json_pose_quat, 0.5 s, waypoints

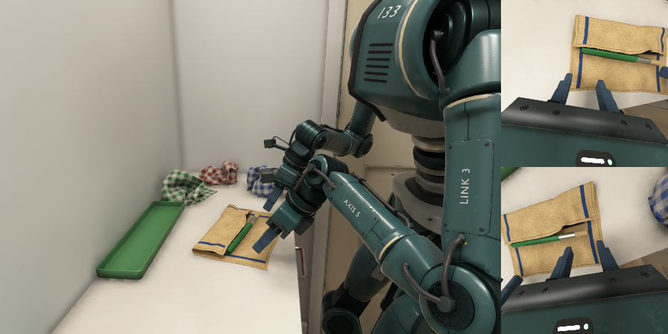R 322 -121 832, 46 -2 -89, -18 -98 -7, 45. L 324 68 830, 56 -18 -81, -31 -95 0, 45. Base. Camera 278 697 1208, 11 -94 -32, -99 -12 0
{"right": {"position": [0.322, -0.121, 0.832], "rotation": [0.012, -0.967, 0.098, -0.235], "gripper": 0.045}, "left": {"position": [0.324, 0.068, 0.830], "rotation": [0.047, 0.939, -0.152, 0.304], "gripper": 0.045}, "base": [0.000, 0.000, 0.000]}

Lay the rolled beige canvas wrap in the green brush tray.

{"right": {"position": [0.293, -0.118, 0.803], "rotation": [-0.030, -0.950, 0.087, -0.297]}, "left": {"position": [0.324, 0.067, 0.803], "rotation": [0.023, 0.950, -0.088, 0.299]}}
